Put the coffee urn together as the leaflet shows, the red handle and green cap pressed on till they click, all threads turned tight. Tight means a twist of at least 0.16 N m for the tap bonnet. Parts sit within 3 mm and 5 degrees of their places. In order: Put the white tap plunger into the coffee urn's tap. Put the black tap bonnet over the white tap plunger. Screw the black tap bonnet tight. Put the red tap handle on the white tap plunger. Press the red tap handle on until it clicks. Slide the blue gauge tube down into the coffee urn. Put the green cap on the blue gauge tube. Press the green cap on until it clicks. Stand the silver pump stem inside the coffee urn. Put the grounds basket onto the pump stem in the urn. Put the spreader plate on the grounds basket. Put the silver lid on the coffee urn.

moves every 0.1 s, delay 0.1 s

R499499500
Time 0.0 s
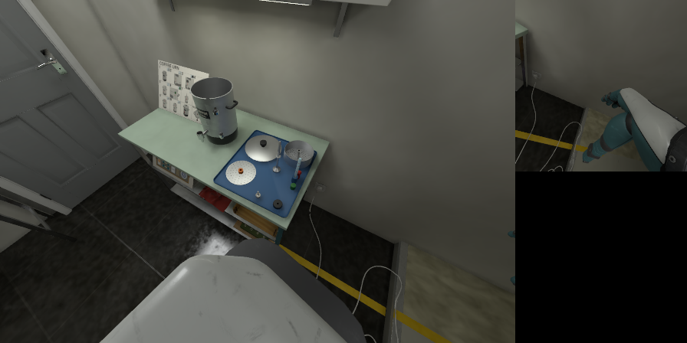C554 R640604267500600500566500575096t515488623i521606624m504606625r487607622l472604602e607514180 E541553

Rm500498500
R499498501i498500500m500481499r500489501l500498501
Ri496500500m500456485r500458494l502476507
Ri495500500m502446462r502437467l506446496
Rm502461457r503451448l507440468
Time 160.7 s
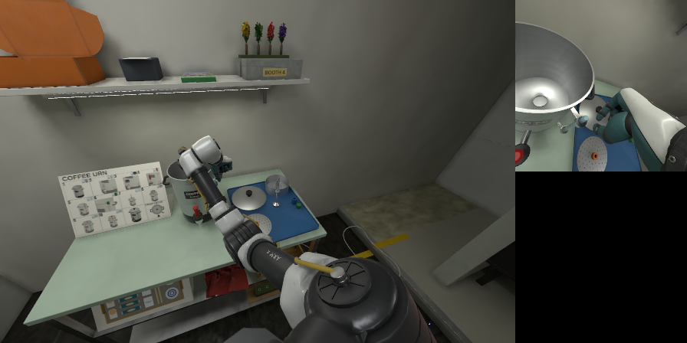C535 R462617399500600500513500599005t515532624i516561626m506544572r490541563l479540557e496611316 E454535

R556528502500503500500m500500501r500500502
R555529502500503500500l500499501
R555530502500503499500r500499501
R555530503499503499500r500499501
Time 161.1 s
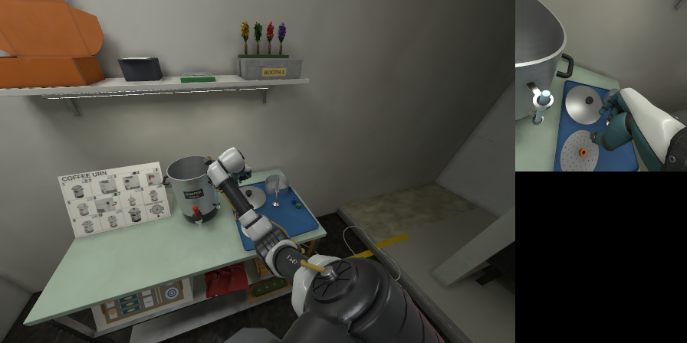C535 R483629400500600501517500599022t515521624i515572626m506544574r490541565l478540559e517619316 E454535

R555530503500503500500
R555530504500504500500
R555530506500504500500
R555530508500504500500
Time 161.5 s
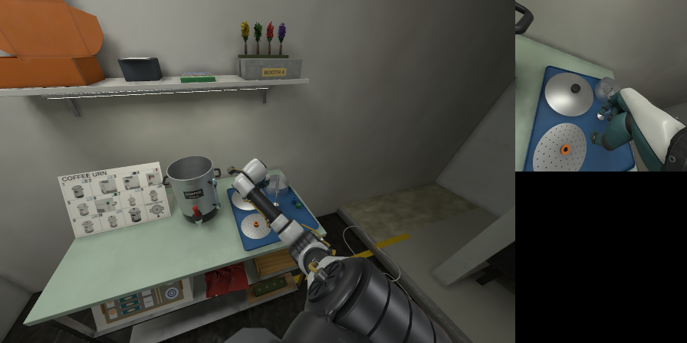C535 R501639401500600500520500598023t515521624i515572626m506544574r490540566l478539559e542620315 E454535

R554529510500503500500
R554530511500503500500
R553529513500503500500
R553529515500503500500
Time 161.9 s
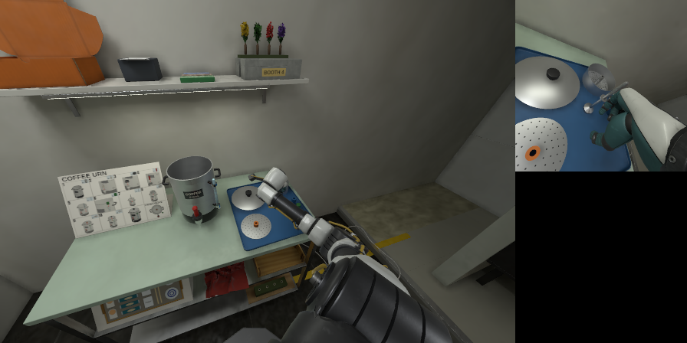C535 R522652405500600500525500597023t515521624i515572626m506544574r490540566l478539559e562613314 E454535

R553529518
R552528520500502500500
R549527521
R546526521
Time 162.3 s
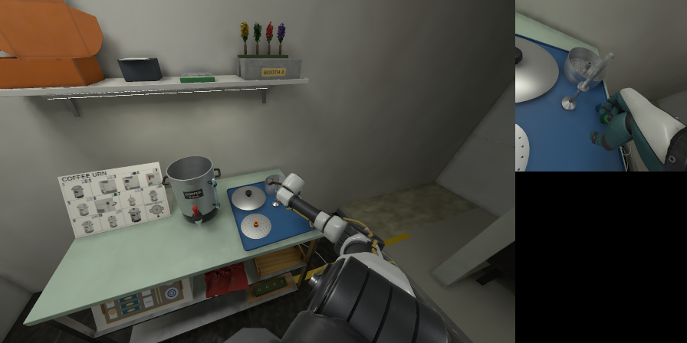C535 R544665413500600499528501596022t515521624i515572626m506544574r490540566l478539559e568608314 E454535

R535522516
R523517511
R511509505
hold
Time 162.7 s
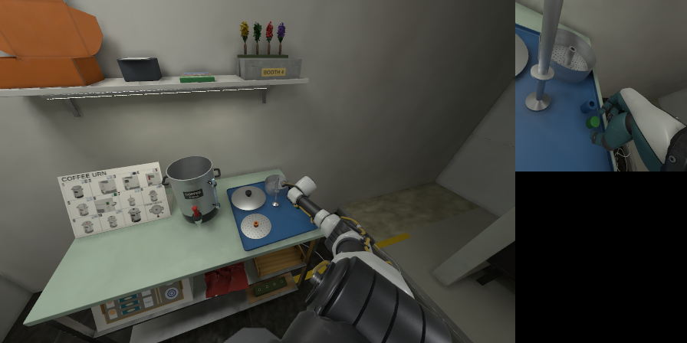C535 R559674420499600499529501596022t515521624i515572626m506544574r490540566l478539559e563609317 E454535

hold
hold
R498504499
R498511500
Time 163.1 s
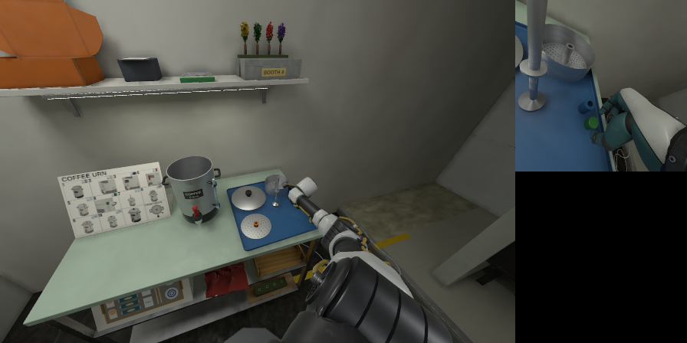C535 R560675421500600499529501596022t515521624i515572626m506544574r490540566l478539559e561609318 E454535

R498514500
R499512500
hold
R499501498
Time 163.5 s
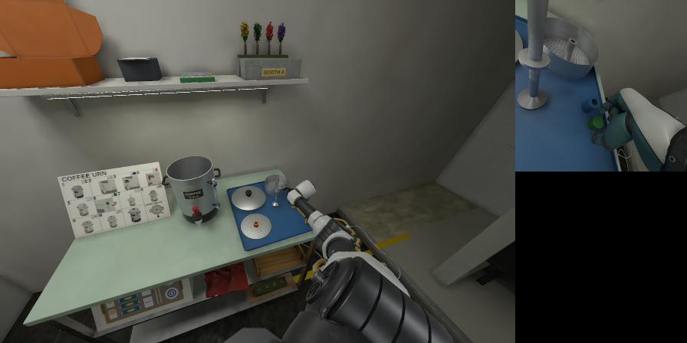C535 R560680421500600499529501596022t515521624i515572626m506544574r490540566l478539559e556611319 E454535

hold
Rt500505500i500494500
R500498498
Rt500505500i500493500
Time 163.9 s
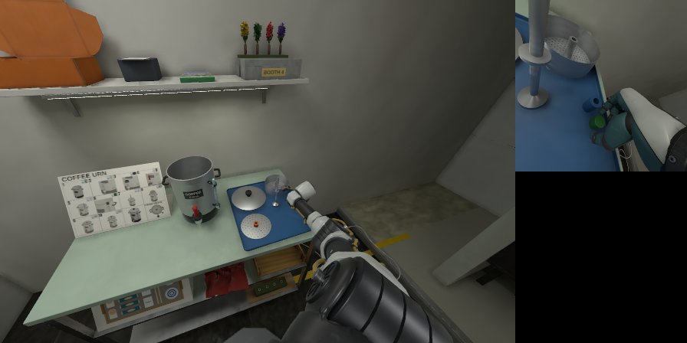C535 R560681421500600499529501596021t515522624i515571626m506544574r490540566l478539559e555612319 E454535

Rt500504500i500493500
Rt500504500i500493500
Rt501500500i500497499
Rt501505499i501494498l501500500
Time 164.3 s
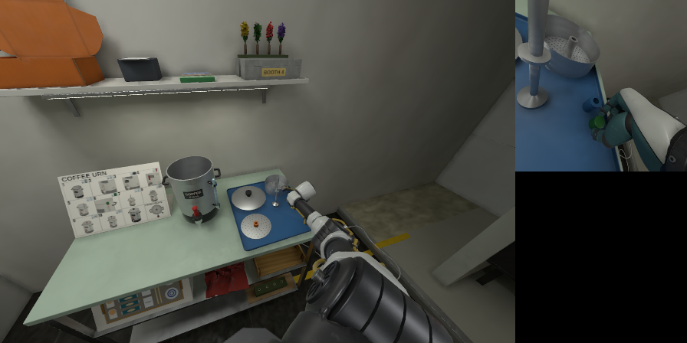C535 R560681421500600499529501596012t515526625i515564626m506544574r490540566l478539559e555612319 E454535

Rt501510498i502491497m500500497r500500497l501500498
Rt501513497i502489497
Rt500512497m500500497r500500497l501500497
Rt500512497i501488497m500500497r500500497
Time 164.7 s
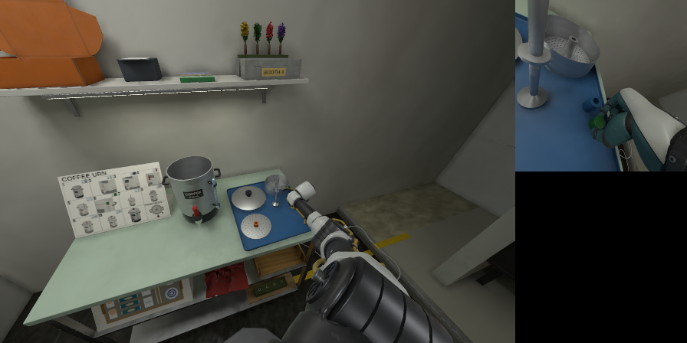C535 R560681421500600499529501596011t516527624i516562626m506544572r490540563l479539557e555612319 E454535

Rm500500497r500500497l501500498
Ri502487496m500500497r500500497l500500498
hold
R499492498m500500497r500501497l500500498
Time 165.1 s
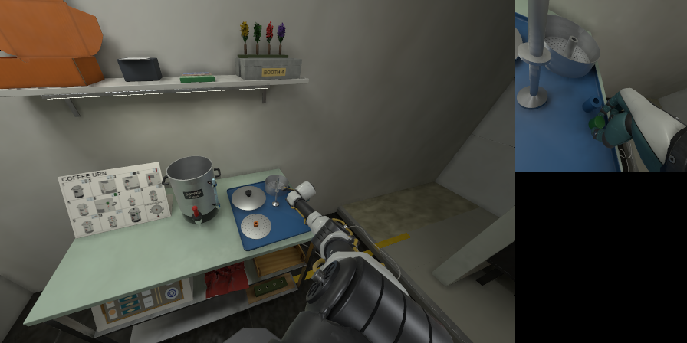C535 R560681421500600499529501596010t515528624i515562626m507544568r490540560l479539555e555612319 E454535

R497481497
R490471493m500500497l500501498
R480464487m500500497r499501499
R469463481
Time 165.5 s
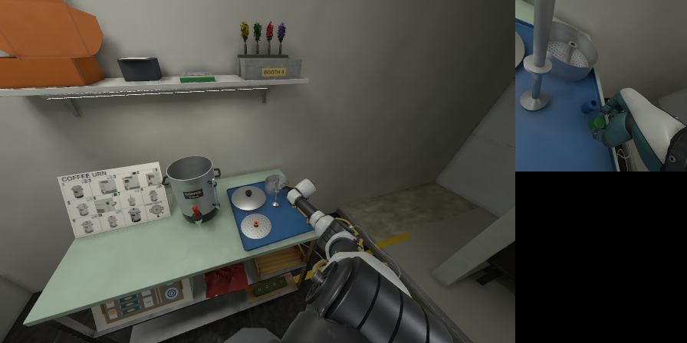C535 R559676420500600499529501596010t515528624i516562626m507544565r491541557l479540552e560610317 E454535

R461461479
R456461480500500500500m500501499r500501499l500501499
R453460482
R452461485
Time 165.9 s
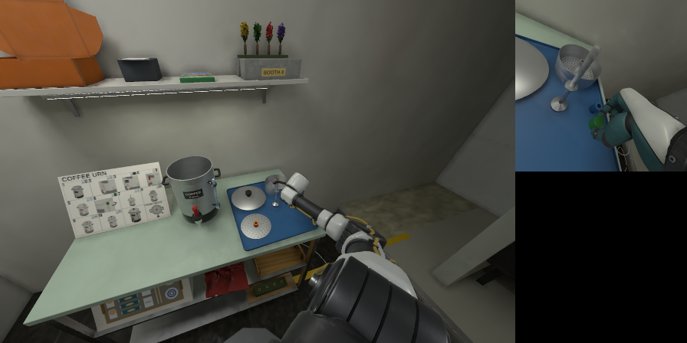C535 R545662413500600500529500596011t515528624i516562626m507545563r490542557l478541552e570607314 E454535

R451460486500499500500
R451461488
R451462489500499500500
R450462490500499500500
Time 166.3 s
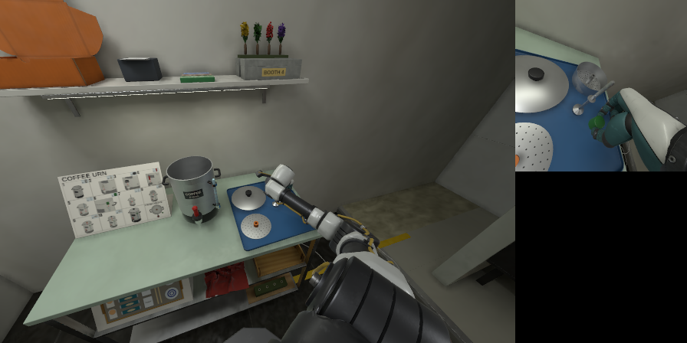C535 R530650409500600500528500596011t515528624i516562626m507545562r490542556l478541551e565609316 E454535

R449463491
R449464492500499499500
R448465492500498499500
R447465493501498499500
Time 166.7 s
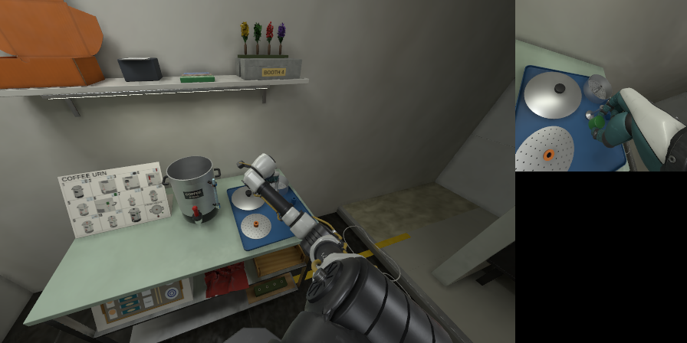C535 R509634405501600501527499596011t515528624i516562626m507545562r490542556l478541551e545616318 E454535

R447467493
R447468494501499500500
R446470494501498500500
R445472494
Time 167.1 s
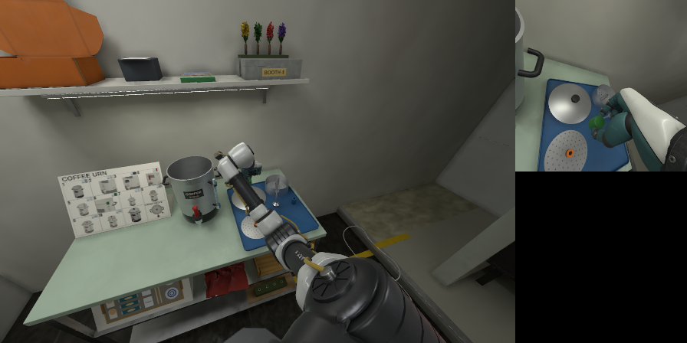C535 R489622403501600501526498597011t515528624i516562626m507545562r490542556l478541551e519616320 E454535

R444474493501498499500
R445478492
R445481492501498500500
R452488492501499500500
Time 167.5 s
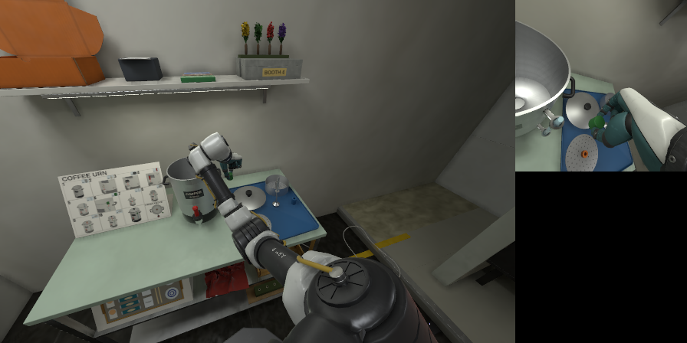C535 R468613401502600502523497597011t515528624i516562626m507545562r490542556l478541551e496609318 E454535

R464494494501499500500t502512497i501489496r500501500l500501500
R478499495
R490499497
hold
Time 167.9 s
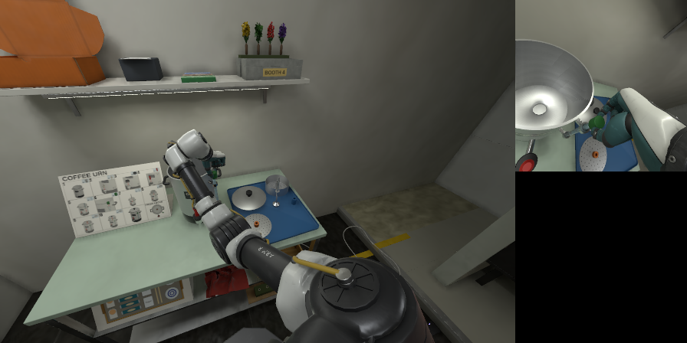C535 R454610399503600503522497598011t515528624i515562625m507545562r490543556l478542551e485603315 E454535

hold
hold
R500499498
R501501498
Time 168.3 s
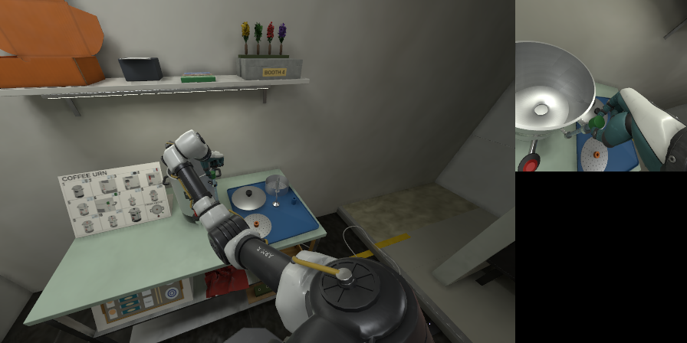C535 R453610398502600503522496597011t516528624i515562625m507545562r490543556l478542551e484603315 E454535

R502502498
R503504499
R502504499
R501505498
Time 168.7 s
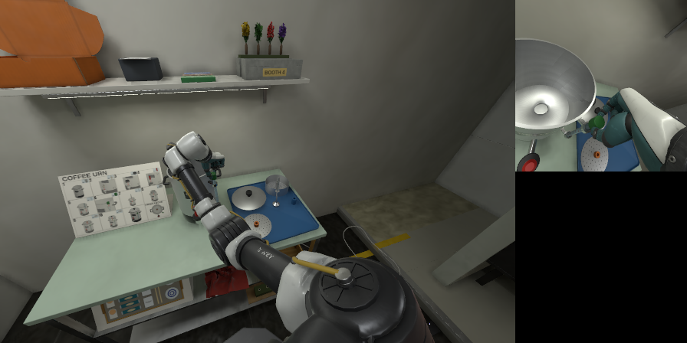C535 R453612398502600503522496598011t516528624i515562625m507545562r490543556l478542551e485604314 E454535

R500504498
R499505498
R499504499
R500505498
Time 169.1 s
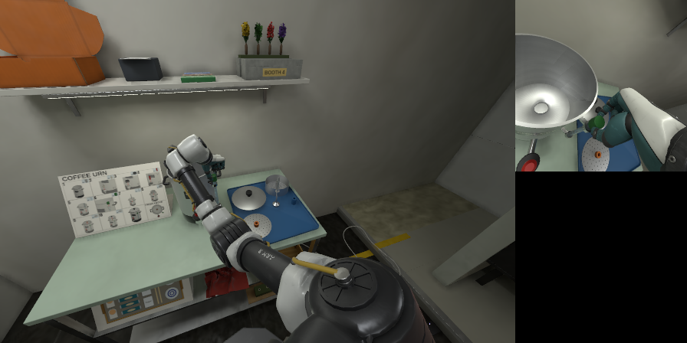C535 R453615398502600503522496598011t516528624i515562625m507545562r490543556l478542551e485605314 E454535

R500505498t500512497i502488497
R501505498
R500504499
R500504499
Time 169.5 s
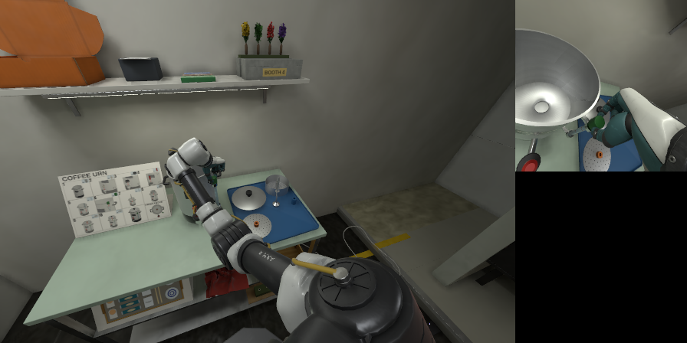C535 R453617398502600503522496598011t515528624i515562626m507545562r490543556l478542551e486606313 E454535

R500503499
R500498499
hold
R500498499
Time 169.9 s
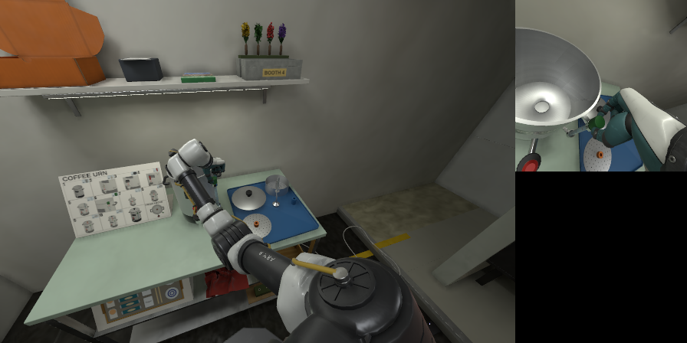C535 R453618399502600503522496597011t515528624i515562626m507545562r490543556l478542551e486607313 E454535

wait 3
Rt500509498i501491497
Rt500504499i500496499
Rt500499500i500501500
Rt500497500i500503500
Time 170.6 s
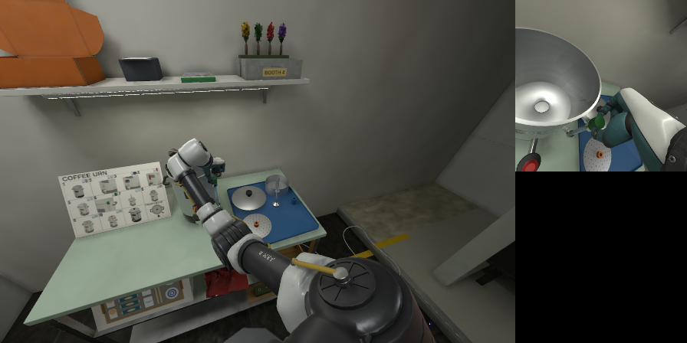C535 R453618399502600503522497598012t515527624i515563626m507545562r490543556l478542551e486607313 E454535

Rt500495500i500505500
Rt500491500i500511500m500500502r500500503l500500502
Rt500495500i500508500m500499507r500500504l501498505
Rt500499500m500499508r500499503l501496504
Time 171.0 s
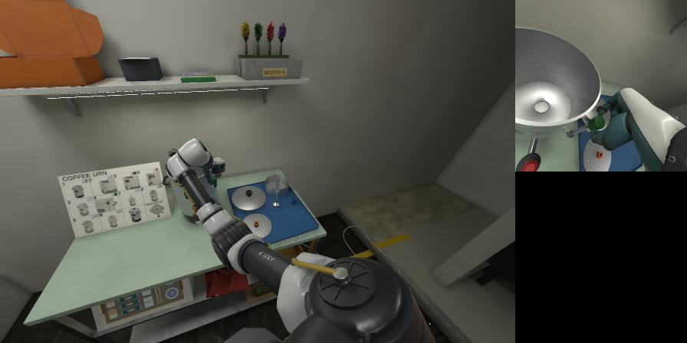C535 R453618398502600503522497598021t515521624i515569626m507545563r490543557l478542551e486607313 E454535

Rm500499508r500498506l501498504
Rl500500503
R500497498m499500503r500500502l500501503
R500492498499500500500i500499500r500500502l500500502
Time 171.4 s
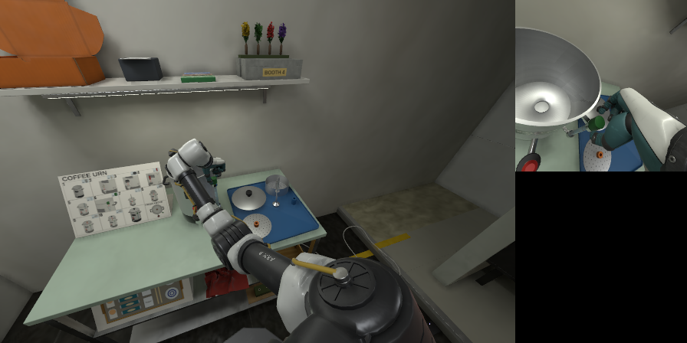C535 R453618398502600503522496598023t515520624i515573626m507544573r490541564l478540558e486607313 E454535

R501485498m500500501
R501482497498500501500
R502485495498500502500r500499501
R501490495498500502500
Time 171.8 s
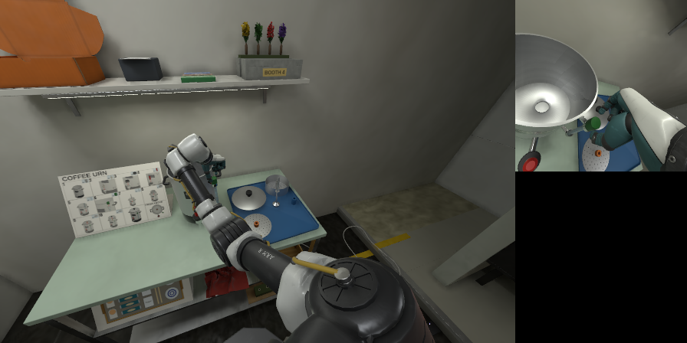C535 R453614398502600501522499598023t515520624i515573626m506543574r490541566l478539559e485605314 E454535

hold
hold
Rt500505500i500494500
hold
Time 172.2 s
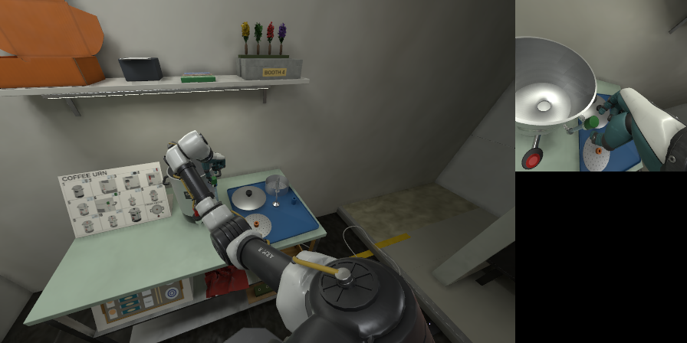C535 R453612397500600500522500598022t515521624i515572626m506543574r490540566l478539559e485604315 E454535

Rt500505500i500493500
Rt500505500i500493500
Rt500504500i500493500
Rt500504500i500493500
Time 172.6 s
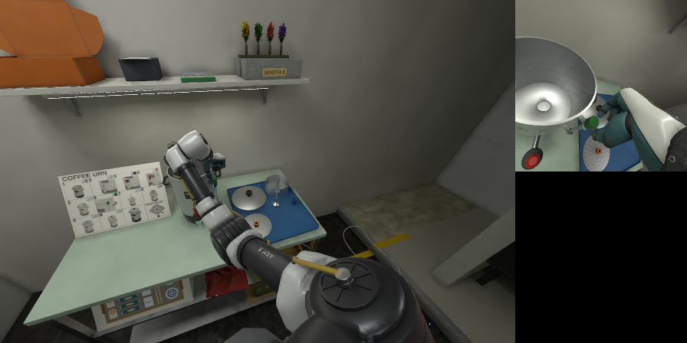C535 R454612397500600500522500598011t515527624i515563626m507543574r490540566l478539559e485604315 E454535

Rt500504500i501493500
Rt500505500i501493500
Rt500505500i501493499
Rt500505500
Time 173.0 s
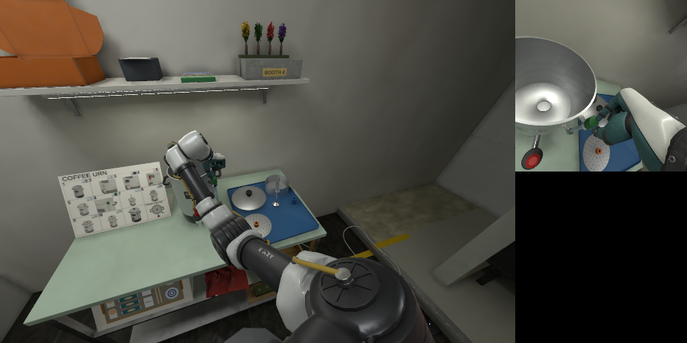C535 R454612397500600500522500598003t515532625i516556626m506544574r490540566l478539559e485604315 E454535

Rt500505500
Rt500505500i500499500
Rt500505500
Rt500506500
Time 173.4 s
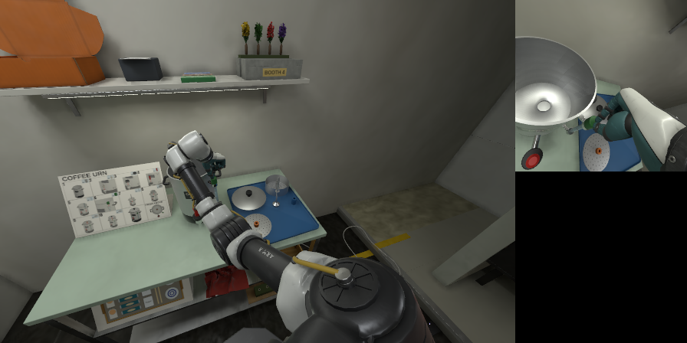C535 R454612397500600500522500598000t515538625i517552626m506544574r490540566l478539559e485604315 E454535

Rt500505498i501494498m500500499r500500499
Rt500505498m500500497r500500497l501500498
hold
R500499499m500500497r500500497l500500497
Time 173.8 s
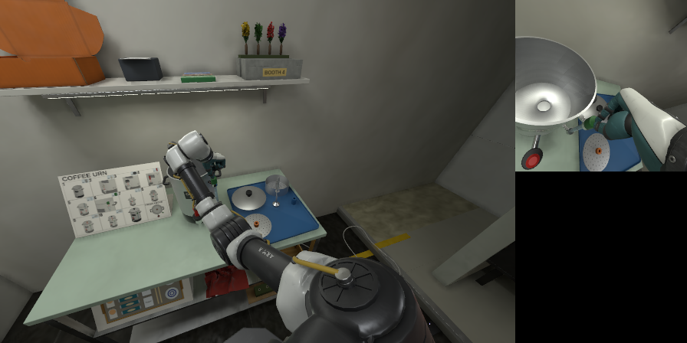C535 R454612397500600500522500598000t515540625i517551625m506544572r490540564l479539558e485604315 E454535

R500501499t501506498m500500497r500501498
R500503499l500501498
R500506498t500505499i501496499r499501499
R499508498
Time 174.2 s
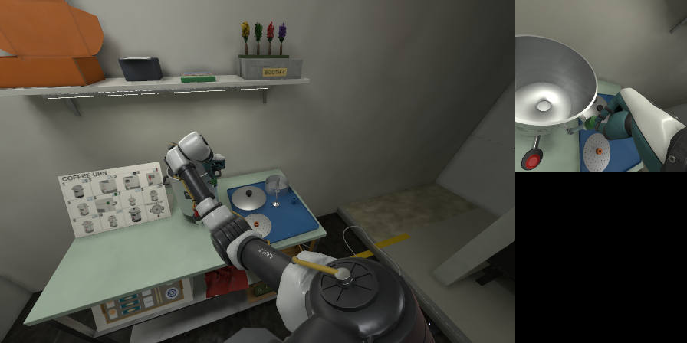C535 R453613397500600500522500598000t515540624i517551625m507544569r490541562l479540556e486604315 E454535

R499510498t500505498r500500499
R499512498t500505498i500497499
R499514498i501495498l500500501
R499515498t501506498i501494498
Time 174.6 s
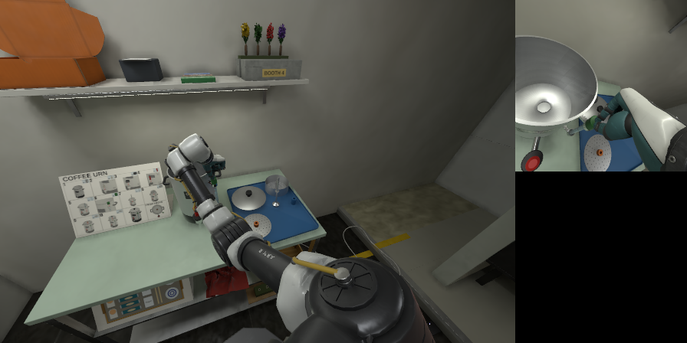C535 R453614398500600501522499598000t515539625i517550625m507544569r490541561l479540555e486605315 E454535

hold
Rl501500499
R498514498
hold
R498513498
R498505498
R499495498
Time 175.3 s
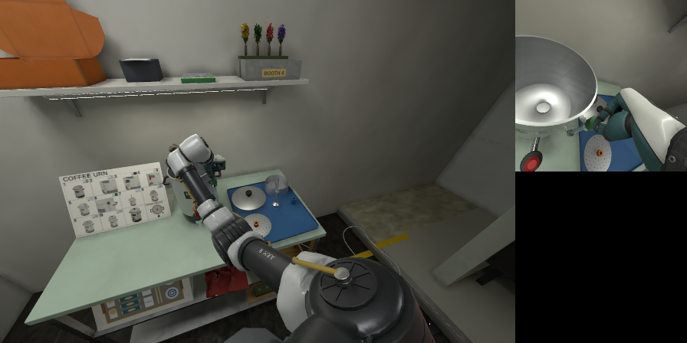C535 R453614399499600502522498597000t515538625i517548625m507544569r490541561l479540555e486605316 E454535

R503489500t501504499i500501500m500500501r500500501l500500501
R510486502t500496500i498509501m500500503r500500502l500500502
R525489506t500490500i497519502m500500505r500500504
R539498510t500490499i498516500l500500502
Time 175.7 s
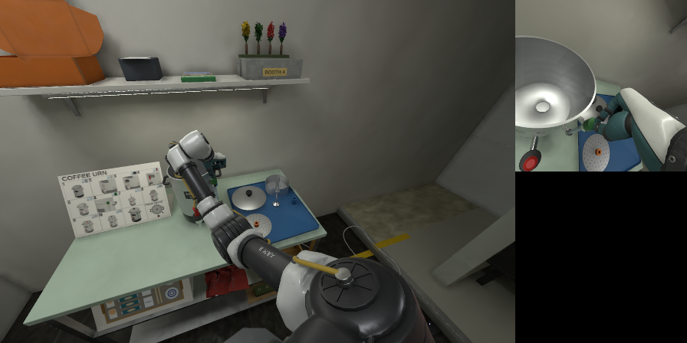C535 R455612398500600500522500598000t515537625i517550625m507543570r490541562l479540556e487604315 E454535

R550505515t500493500
R554509517i500504499r500500502l500500502
R555511517
R554512516l500499501
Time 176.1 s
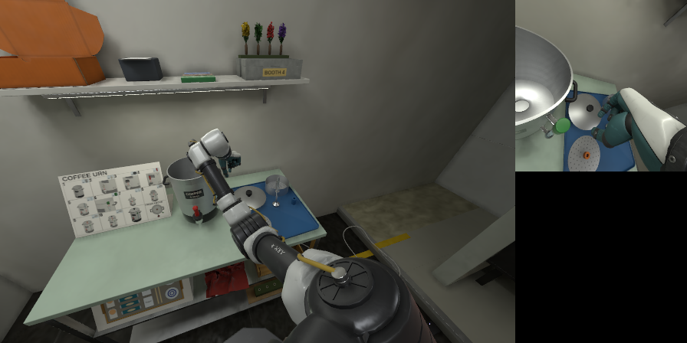C535 R472613404500600500522500598012t515527624i515565625m507544574r490541565l478540558e500608321 E454535

R554513516
R554514516
R554514517500499500500
R554514518
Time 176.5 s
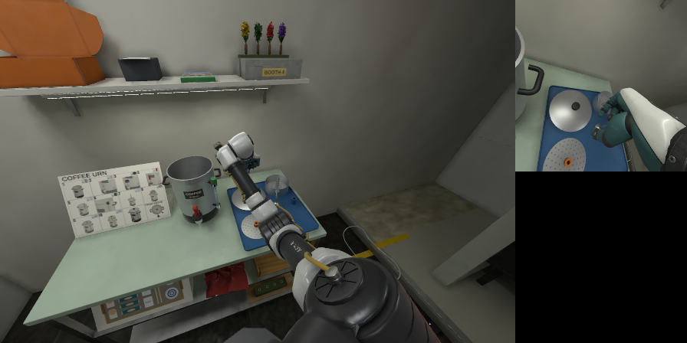C535 R492619411500600500522500598013t515527625i515566625m507544574r490541566l478539559e520610325 E454535

R554514519
R553513519
R551513519
R547511518
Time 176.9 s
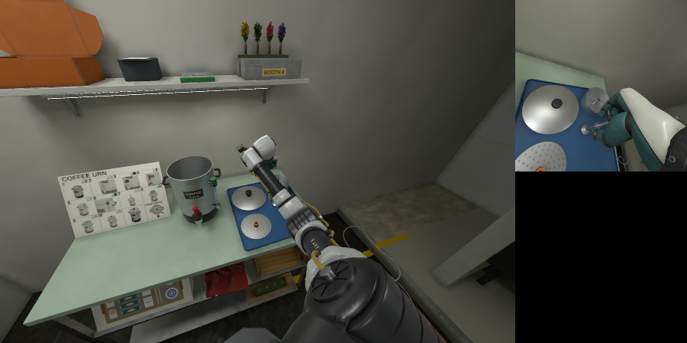C535 R512625418500600499521501598013t515527625i515566625m507544574r490541566l478539559e539607327 E454535

R538510514
R527507510
R514504504
R505501501
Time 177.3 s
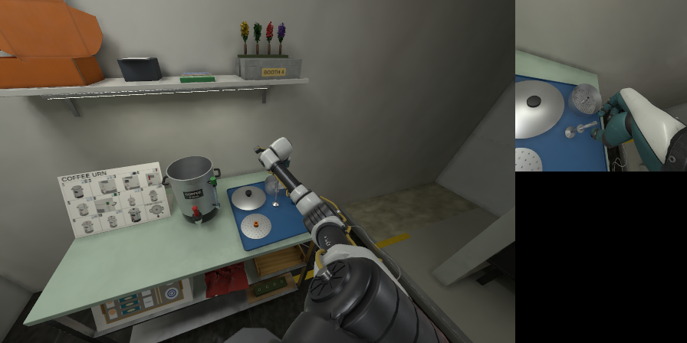C535 R527630425500600499521501598013t515527625i515566625m507544574r490541566l478539559e550603328 E454535

hold
hold
hold
R499506498
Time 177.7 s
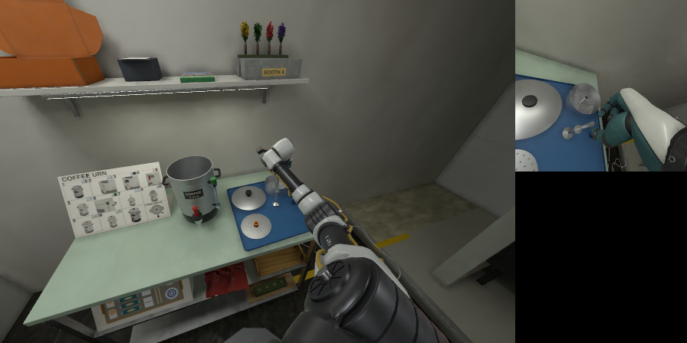C535 R529630425500600499521500598013t515527625i515566625m507544574r490541566l478539559e551603328 E454535

R499513498
R499517498
R500513499
R500508499
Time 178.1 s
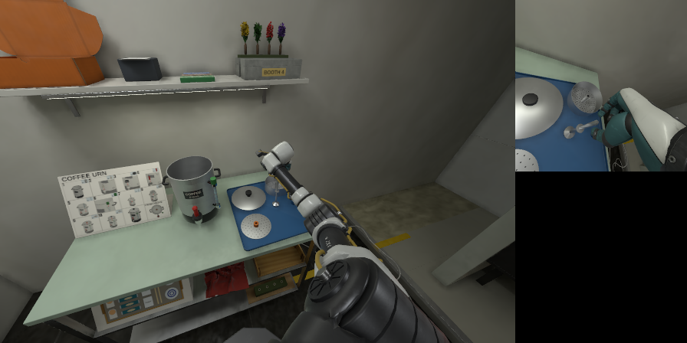C535 R528635425500600499521501598013t515527625i515566625m507544574r490541566l478539559e550604327 E454535

R500503498
hold
Rt500506500i500495500
hold
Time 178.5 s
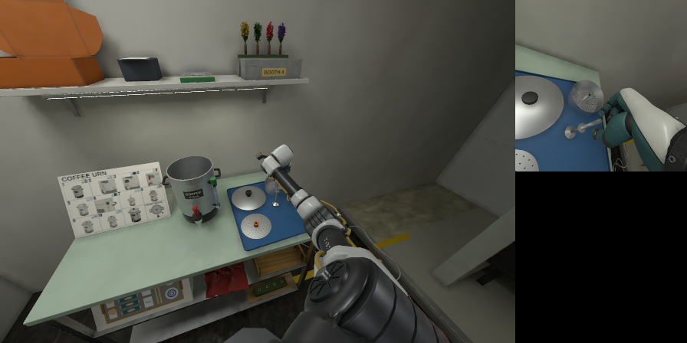C535 R528637425500600499521500598013t515527625i515566625m507544574r490541566l478539559e550605326 E454535

Rt500506500i500494500
Rt500505500i501494500
Rt500505500i501494500
Rt500505500i501494500
